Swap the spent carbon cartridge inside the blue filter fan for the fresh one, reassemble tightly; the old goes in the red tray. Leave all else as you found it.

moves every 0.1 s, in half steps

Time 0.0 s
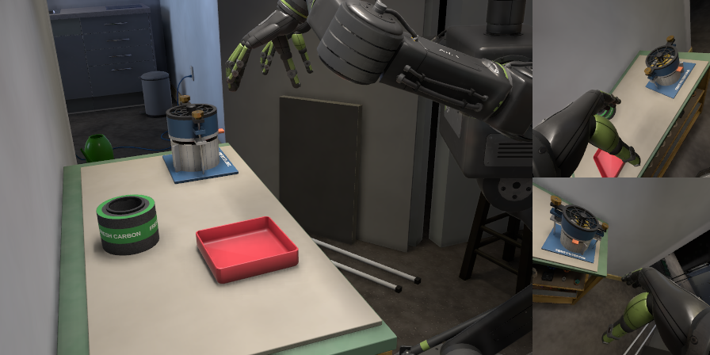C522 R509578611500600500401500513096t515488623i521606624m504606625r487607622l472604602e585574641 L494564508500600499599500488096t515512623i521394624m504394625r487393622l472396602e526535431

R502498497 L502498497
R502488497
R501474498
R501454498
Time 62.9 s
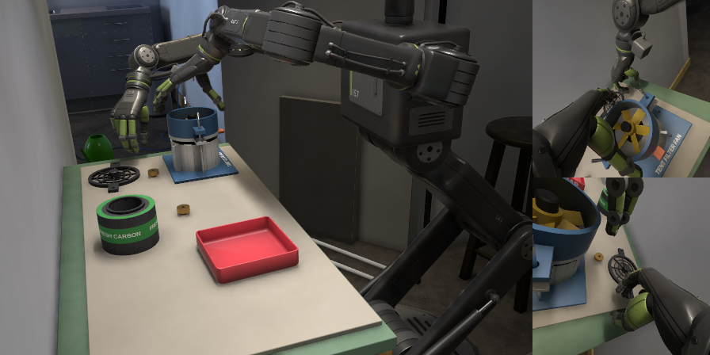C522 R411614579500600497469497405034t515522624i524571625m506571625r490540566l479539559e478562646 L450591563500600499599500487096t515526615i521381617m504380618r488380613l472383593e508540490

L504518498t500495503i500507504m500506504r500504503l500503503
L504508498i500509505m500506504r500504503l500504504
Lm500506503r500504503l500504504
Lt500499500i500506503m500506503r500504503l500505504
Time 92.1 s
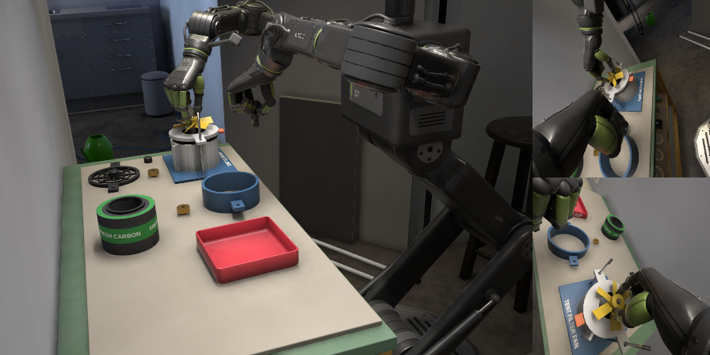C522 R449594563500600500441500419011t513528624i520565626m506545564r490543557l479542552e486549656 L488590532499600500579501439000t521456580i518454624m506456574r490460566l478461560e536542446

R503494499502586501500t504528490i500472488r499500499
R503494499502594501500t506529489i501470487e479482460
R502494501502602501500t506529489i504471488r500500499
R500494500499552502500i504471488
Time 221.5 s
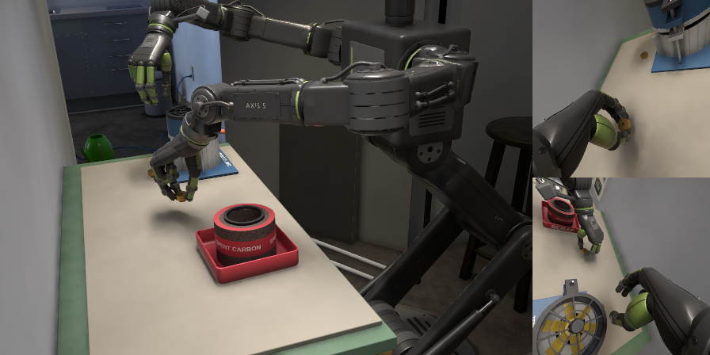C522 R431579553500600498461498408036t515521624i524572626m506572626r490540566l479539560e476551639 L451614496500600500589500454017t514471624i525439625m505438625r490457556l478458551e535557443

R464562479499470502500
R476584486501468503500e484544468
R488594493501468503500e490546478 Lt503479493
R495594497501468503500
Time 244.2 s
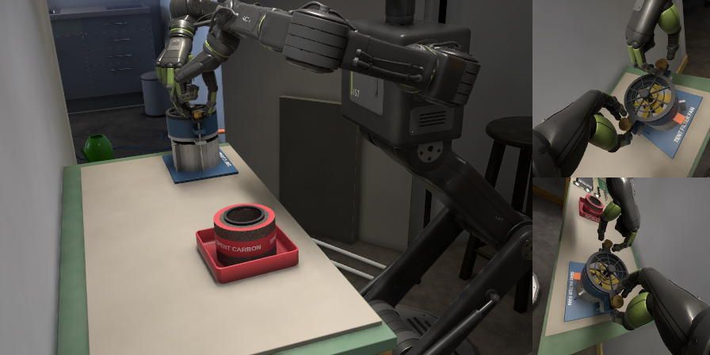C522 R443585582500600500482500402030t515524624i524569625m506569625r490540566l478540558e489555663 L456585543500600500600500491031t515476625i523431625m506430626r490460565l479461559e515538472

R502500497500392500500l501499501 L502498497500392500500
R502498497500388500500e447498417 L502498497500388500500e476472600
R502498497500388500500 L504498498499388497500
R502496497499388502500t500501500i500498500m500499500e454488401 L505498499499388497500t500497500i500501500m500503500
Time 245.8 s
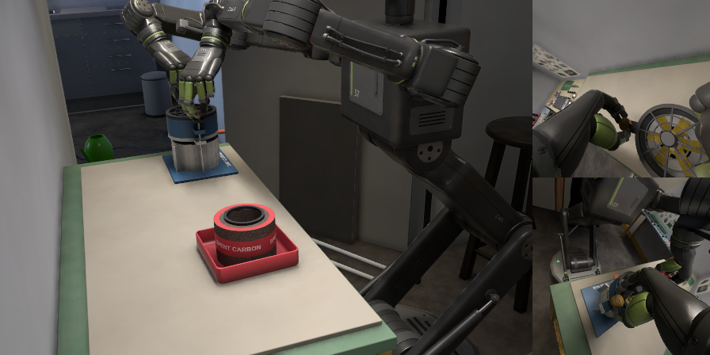C522 R443585582500600500579500438019t514530624i523565625m507563624r490540561l479540555e475556639 L456585543500600500554500584018t514471624i523436625m506439624r491460560l479461555e509534499

R503498499500606500500t502511497l500500498 L499496497502606501500r499500497l500499498
R504498500500612500500t502512497r500501497l500500498e553502594 L500498500502612501500e523510402
R504498500500610500500m500497499l500501498 L500498500501612503500r500499498l500499498
R504498500500608500500t503514496i499492498m500496499r500501498 L502496501501612503500
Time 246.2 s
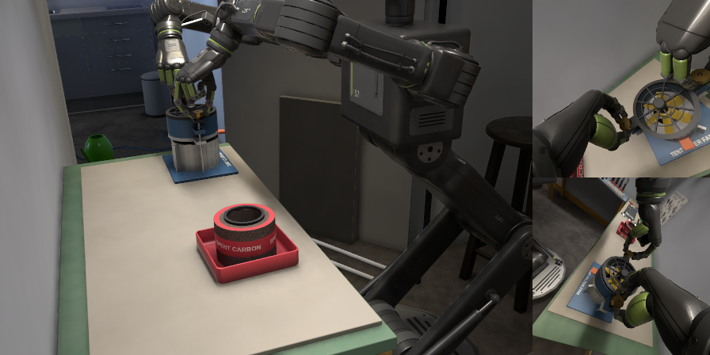C522 R443585582500600500510500401018t513529624i524564625m506562625r490541558l479540552e486556658 L456586543501600500598499521018t515470624i523436625m506439624r490460558l479459552e514535478

R503498499500606500500t504516495m500495498r500501498l500501499 L502496501501606503500e519542425
R503498499502602501500t504517495i499491498l500501499 L503496502502600501500r499498499l500499499
R503498499502596501500r499501499 L503496502502598501500
R503498499502596501500t504517495i498491497r499502499e508474502 L503498502502596501500
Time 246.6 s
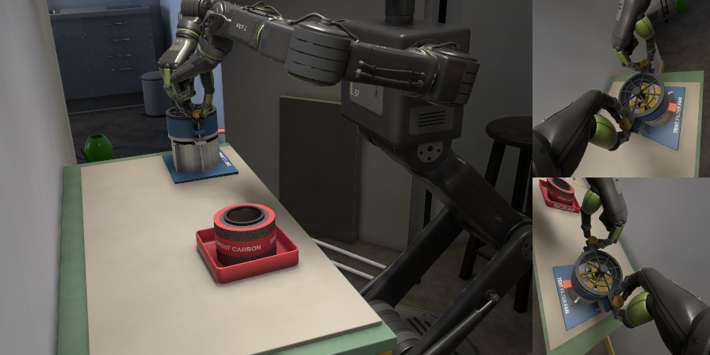C522 R443585582501600500440500420018t513530624i524563626m506562624r490542556l478542551e493553666 L456586543501600499585499448018t515470624i523435625m506438625r490458556l478458551e516545466

R503498499502594501500t505517495 L503498502501594503500
R503498499502598501500 L503498502501598503500
R503498499502602501500 L504498500500600500500
R504498498503606502500 L504498500500604500500
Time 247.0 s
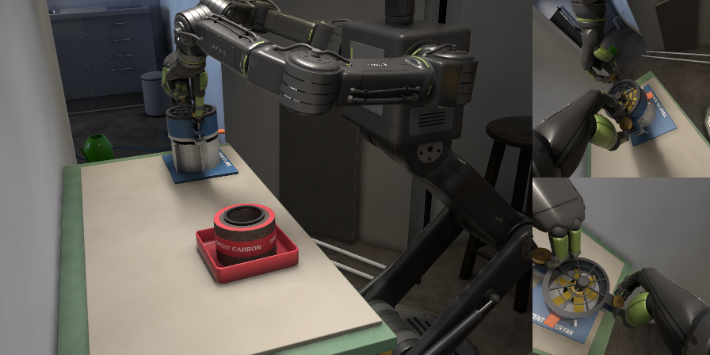C522 R443585582501600499402500479018t514530624i524563625m506562624r489543556l478542551e490547661 L455586543500600499530500405018t515470624i523435625m506438625r490458556l478458551e512556469

R504496498504610500500t504515496i499492498e453456414 L506498501500610500500t502486496r500499500
R501496498504590500500t502507498i499496499m500498499 L507498500500592500500t501494499i500503500m500503499
R501496498503560502500t500499500i500501500m500501500 L507498500500562500500t500501500i500499500m500499500r500501500
R503496499502522501500t500498500i500503500m500503500 L507498500498522499500t500502500i500497500m500497500r500501500
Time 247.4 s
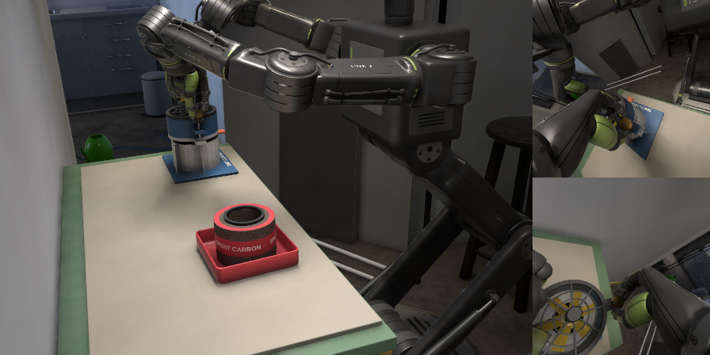C522 R443585582500600499409500541020t513528624i524564625m506562624r489543556l478542551e483541647 L455586544500600501467501406020t515472624i524435625m506438625r490458556l478458551e505558485

R503496499503486499500t501497500i500505500m500505500 L506498497497486501500t500503500i500495500m500495500
R503498499501446498500t501497500i500504500 L505498496497446501500i500498500
R503498499501412498500e534526569 L502498497498410499500e533498417
R502496501500398500500i500502500m500502501r500499502l500499501 L502498497500396500500t500501500m500497500r500501502l500501502
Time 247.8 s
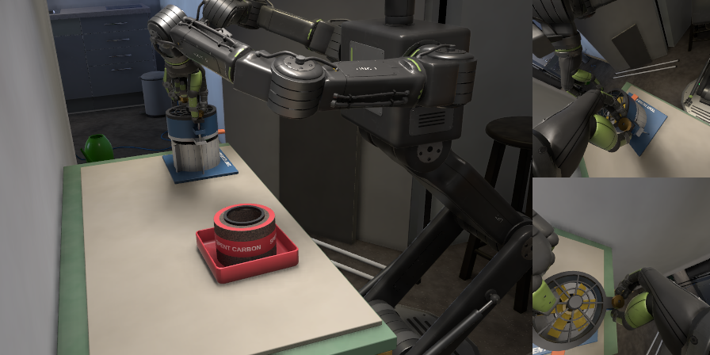C522 R443585582501600500400501508028t514525624i524569625m506567624r489543556l478542551e486544655 L456586544500600499502499400027t515474624i523432625m506433625r490458556l478458551e509558475

R501496498499398502500m500502501r500498506l501498505 L503496499500398500500i500499500r500501504l500501503e541462431
R501498498499402502500m500502501r500499504l500498504 L503498499502404501500t500502500l501503504
R500498500498406499500r501497504l501499506 L503498499502406501500r500501506l501501505
R500498500498406499500r501498504l501499504 L504498498501406498500e518440497
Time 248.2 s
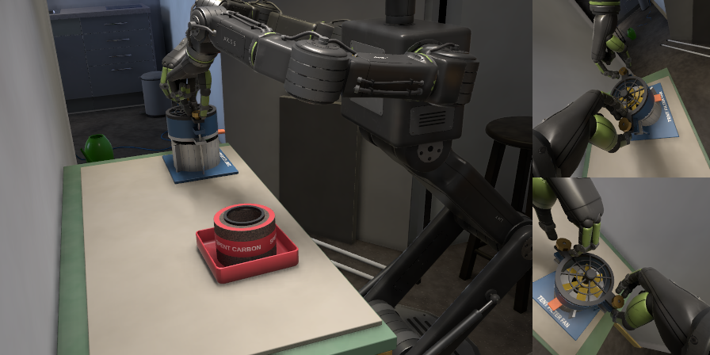C522 R443585582500600500421501439030t514524624i524570625m506569625r490541561l478540556e493551666 L456586543500600499568500427030t515476624i524431625m506431625r490460561l479461556e516549465

R501498498497406501500 L504496498501408498500r500500504l500500503
R501498498497406501500r500500502l500500502 L504496498501408498500m500499500r500500502
R501498498500404500500m501501500r499500502l500500501 L503498499501402498500r500500502l500500501
R502498497500398500500 L501498498500396500500l501500501
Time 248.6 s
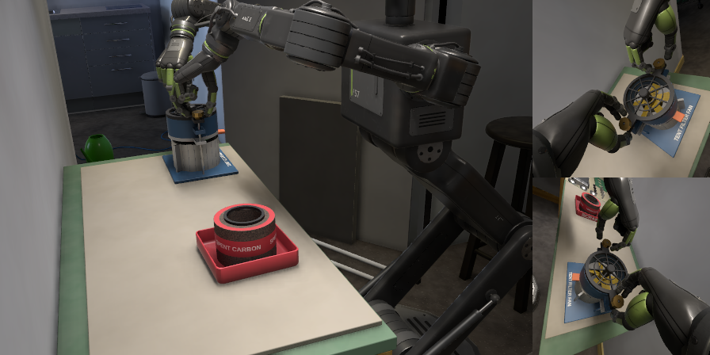C522 R443585582500600500478500402030t514524624i524570625m506569626r490539565l479539559e490556663 L456586543501600500599499488031t515476624i524431625m506430625r490460565l478461559e516537471

R502498497499392502500r500501501 L501498498500392500500
R502498497497388501500 L501498498500390500500
R502498497499388502500e448494411 L503498499501388498500
R502498497499388502500 L505498499501386498500
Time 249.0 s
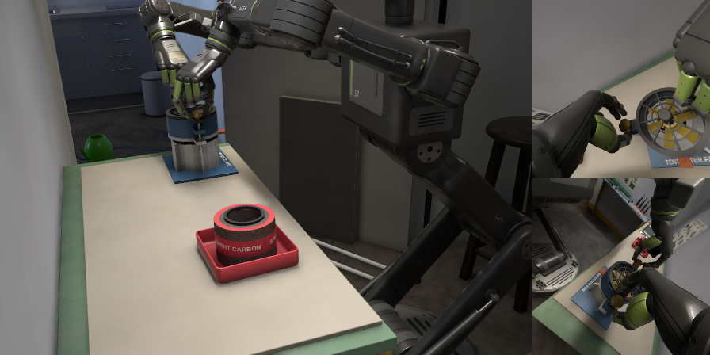C522 R442585582500600499555499417030t514524624i524570625m507570626r490540566l479539560e479557648 L456585543500600500578500563031t515476624i523431625m506430625r490460566l479461559e511532490

R502496497500404500500t501505500i500495500m500494500 L505498499498404499500t500496500i500504500m500504500
R505498496503434499500 L507500500498434499500
Ri500495500m500494500 Lt500496500i500504500m500504500
R503496499502508501500t500504500i500498500e502492504 L505498499501508498500t501501500i500504500m500504500
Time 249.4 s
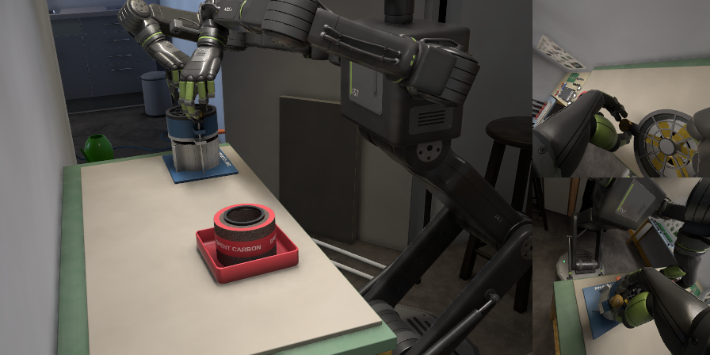C522 R443585581501600499589499454022t515528624i524566626m507564626r490540566l479539560e474556634 L456585543500600499537501593025t514474624i523435625m506434625r490460566l479461559e508534503

R502498501502546501500t500505499i500497499m499498499e515496541 L501498498501548498500t501500500i500499500m500499500e509492461
R503498502502582501500t501511497i499494498m499495497r500500497l500500498 L499498497500584500500t501494499i500501500m500501500r500500499
R503498502502604501500t503516495i499492497m499493496l501500497 L501498498501604503500t501487497i499504499m500503499r500500497l500500497e519494409
R504498500502614501500m500493497r500500497 L503498499502612501500t500485496i499506498m500506498
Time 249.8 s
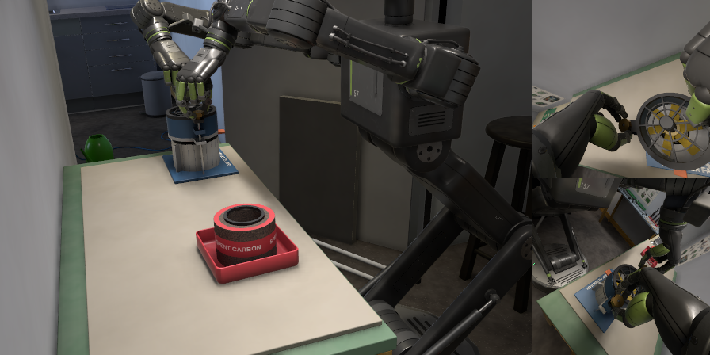C522 R442585582500600500553500415018t513531624i524565625m506562624r490540563l479539558e479556648 L456586543500600500580500561021t517473624i523436625m506436625r490460565l479461558e511533490

R504496500500612500500i499491498m500492498r500500497l501501497e554496585 L504496498502610501500t500484496i499505498m500505498r500500497
R504496500499610502500t504515496r500500497 L502496497502608501500t500484496i499507498m500505498r500500497l501499498
R507496500499608502500r500500497l500500498 L502496497501606503500r500500497l501499498e521540422
R505498499500602500500m500493497r500500497l500500498 L502496497501602503500t499485496r500500497l500499498
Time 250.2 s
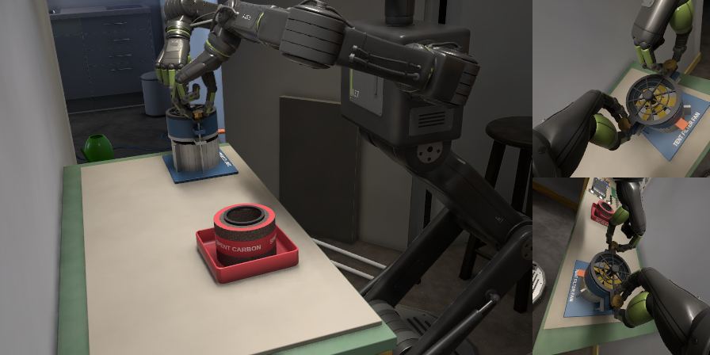C522 R442585582500600500475500403017t513530624i524564625m506562625r491540560l479540555e490555664 L456586543501600499599499485019t518470624i523436625m506437624r490460561l479460555e515539471

R505498499500598500500 L501496498502598501500t498486496r500500497l500500498
R505496499502596501500t505516495r499501498l500501498 L499498497502596501500m499506498l500500498
R505496499502596501500 L499498497503594502500r500499498l500499498
R505498496501598503500e485466475 L499496497502596501500
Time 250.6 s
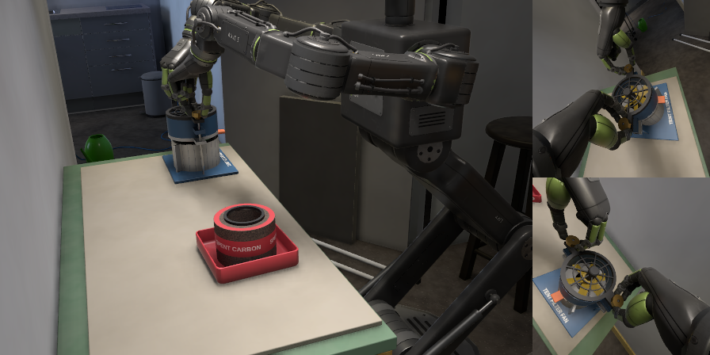C522 R443585583501600500418501443017t513531624i524564625m506562625r490541557l479541552e493552665 L456586543500600499565499424019t518470624i523436625m506437624r490460558l479459552e515551465

R505496496501600503500t505515495i498491497r500501499l500501499 L501498498502600501500
R505496496502604501500 L501498498502604501500r500499499l500499499
R503496495502610501500 L500498500502608501500
R503496495502596501500t502508498i499495499m500497499 L502498501502596501500t499493498i500504499m500503499
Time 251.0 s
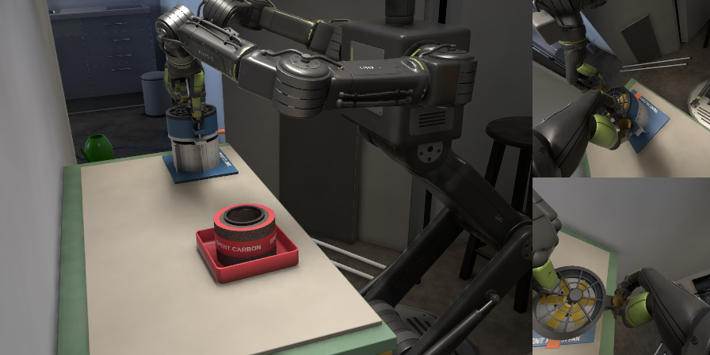C522 R443585583501600499401501516017t514530624i524564625m506562625r490542557l478542551e485544654 L456586543499600499494499400018t518470624i523436625m505437625r490459557l478458551e508558477

R502496497501566503500t500501500i501500500m500500501e474478443 L503498499501566498500t500501500i500501500m501500500r500501501l500501501
R502496497t500498500i500503500m500502500 Lt500502500i500498500m500498500
R502496497502494501500t501497500i500505500m500504500 L504498500500492500500t499504500i499496500m500496500
R502496497500454500500t502496500i500506500m500507499r500499502l500499502 L503498499500454500500
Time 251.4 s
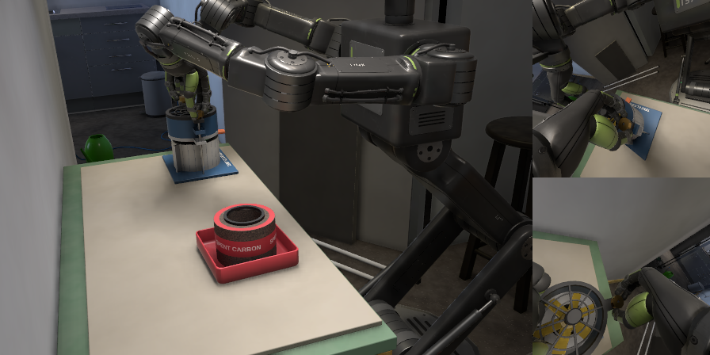C522 R443585582500600499408500540023t513527624i524567625m506564625r490542557l478542551e482541647 L456586544500600500469500405024t518473624i523434625m506435625r491460558l478459552e506558484

R504498498500418500500t502496500i500503500m500506500r500497503l500498504 L502496497500418500500i500498500m500497500e531502421
R503498499500398500500t501498500r500499506l500499503e542534578 L504496498500398500500t499502500m500498500r500500503l500500502
R502496501500398500500r500500504l501498503 L504496500500398500500t498502500i501499500r500500504e539466430
R502496501497402501500r500500503l501498503 L503496502503402499500m501499500r500501503l501502503
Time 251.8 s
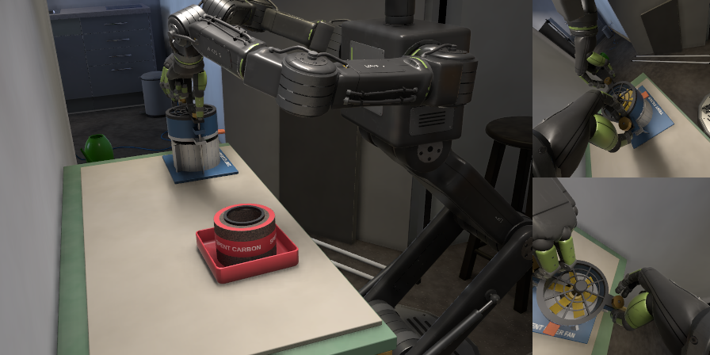C522 R443585582500600501403501474031t514524624i524570625m506570625r490540562l478540555e490548661 L456586543500600499535499407029t517475624i523431625m506432625r491460560l478459554e513555468

R501500498497404501500r500500502l501499503 L503498499503406499500r500500502l501501503e527444474
R501498498497406501500r500500502 L504498498501408498500r500500502l500500503
R501496498498406499500r500500502 L504498498501408498500m500499500l500500503
R501498498498406499500r500500502l500500501 L503498499501406498500r500500502
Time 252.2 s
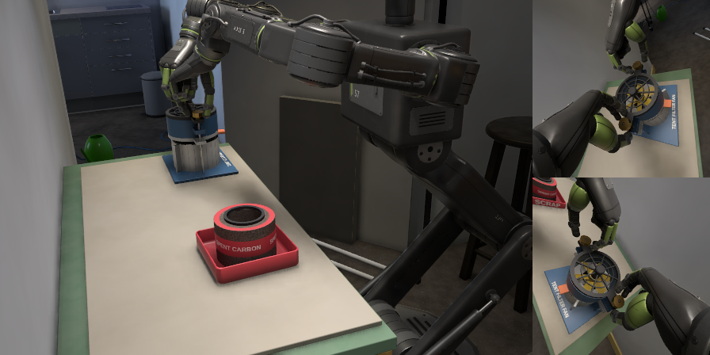C522 R443585582501600500443500418031t514524624i524570625m506570625r490540565l479538558e493554666 L456586543500600499587499451030t516476624i524431625m506431625r491460563l478460558e517543466

R501498498499404502500 L501498498500404500500r500500502
R501498498499398502500l500501501 L501498498500398500500l500500501
R502498497499394502500 L503498499500394500500r499500502
R502498497497390501500 L501496498500390500500l500501501
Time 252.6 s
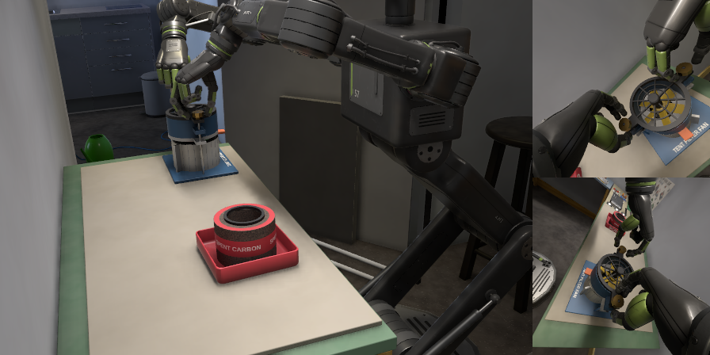C522 R443585582500600500513500401031t514524624i524570625m506570625r490540566l479539559e485557658 L456586543500600500598500522031t516476624i524431625m506430625r490460565l478460559e514534479

R502498497498400499500t501505500i500495500m500495500e450496419 L504496498501398498500t499496500i500505500m500504500
R502498497500426500500 L504498498501426498500
R504496498501458503500i500495500m500495500 L505498499500458500500t500496500i500505500m500504500
R504496498502482501500t500503500i500498500m500496500 L505498499500482500500t501501500i500504500m500504500l501500500
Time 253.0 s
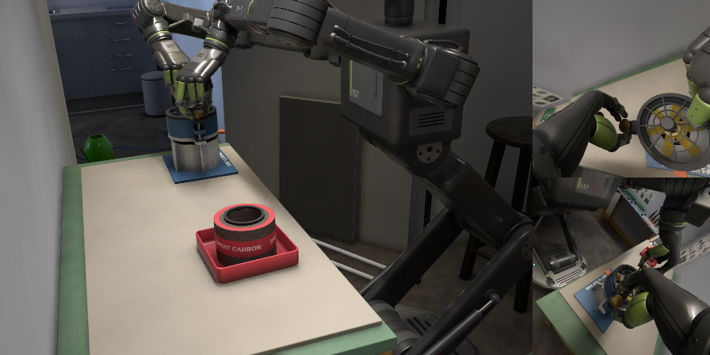C522 R443585582500600499563499423022t515528624i524565625m506565625r490540566l479539559e478557645 L456585543500600500571500570025t514474624i524436625m506434625r490460566l478461560e510532493

Rt500501500i499499500m500499500 Lt501499500i499500500m500499500
Rt501508498i499496499m500498499r500501498l500500499 Lt501493498i499502499m500501499r500499499l501500499
Rt501514496i499493498m500495498r500500497l500500497 Lt501486496i499505498m500503498r500500497l500500497
Rt501516495i499492497m500494497r500500497l501500497 L501498498500500500500t502483495i499507498m500506498l501500497
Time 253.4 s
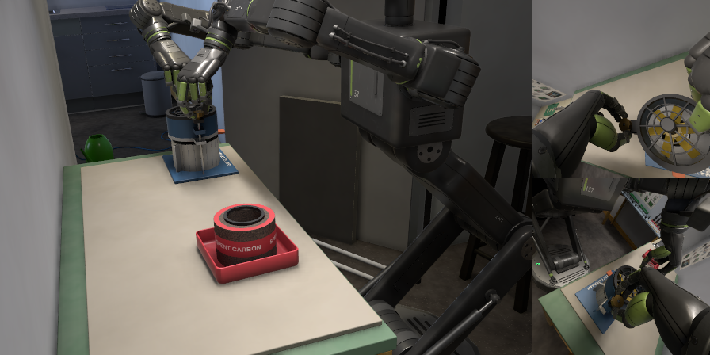C522 R443585582500600500565500424019t515529624i524565625m506563625r490540564l478539558e478556644 L456586543500600500570500572021t515472624i523437625m506436624r490460565l479461559e510533494

R504498498t501516495i499490497m500493497r500500497 Li499507498r500500497
R504498498500512500500r500500497l501501498 L502496497500512500500i499508498r500500497l501499497
R503498499500530500500r500500497l500500498 L504496498500530500500
R504498500502558501500r500500497l500500498 L503498499500558500500r500500497l500500498e511500451
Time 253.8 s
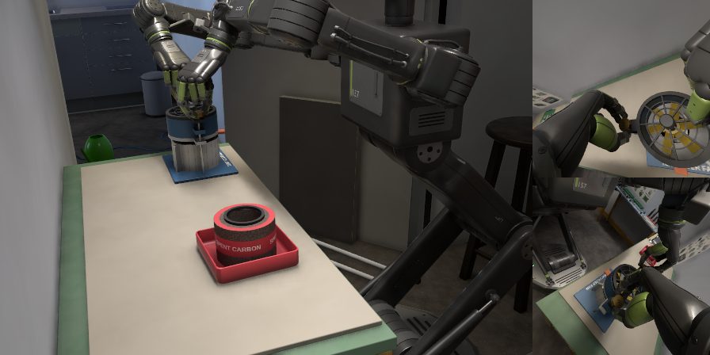C522 R443585582500600500557500418018t514530624i525564625m506562624r490540561l479540555e479557647 L456586543500600500576500565019t515471623i523437625m506438624r490460561l479460555e511533491

R504498500502584501500r500501497l500500498 L503498499502584501500r500499497l500500498
R504498500500600500500e552494577 L503498499502600501500
R504498500499602502500t504516496i498492498r500501498l500501498 L503498499501602503500i499509497m499504499r500499498l500499498
R504498500499582502500 L503496499501580503500
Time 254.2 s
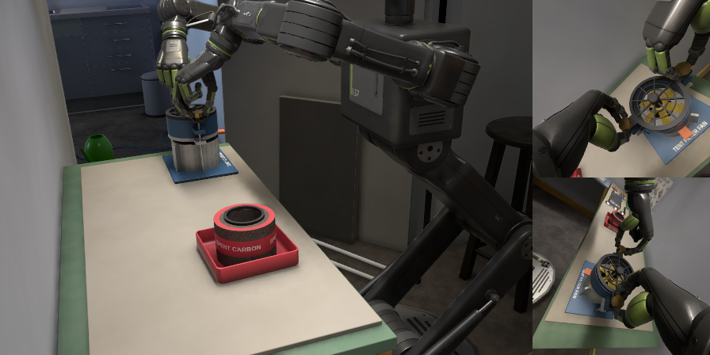C522 R443585582500600500492500400018t513530624i524563625m507562624r490541558l479540553e488556661 L456586543500600500600500502019t515471623i523436625m506438624r490460558l479460553e515537474

R503498499500554500500 L503498499502554501500e510520467
R503498499500528500500t506516495r499501499l500501499 L503498499500530500500t500486496r500499499l500499499
hold
R503498499500502500500t506515496i499493498m499494498r500501499
